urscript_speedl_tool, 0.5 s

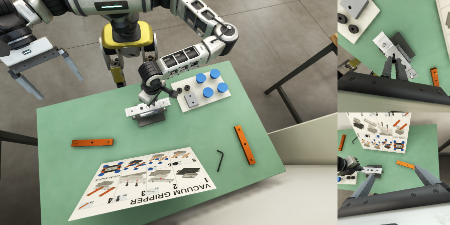R -307 414 222, 31 82 -48, -85 0 -53, 110. L -44 622 267, -1 100 0, -57 -1 -82, 12. Base. Camera 762, 3 94 33, 100 -4 0

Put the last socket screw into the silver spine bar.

speedl(in_tool([0.000, 0.000, 0.000, 0.00, 0.00, 0.00]), a=5) # right
rq_move(0) # right
speedl(in_tool([0.001, 0.001, 0.008, 0.01, 0.01, 0.00]), a=5) # left
rq_move(254) # left
set_base([0.000, 0.000, 0.000])
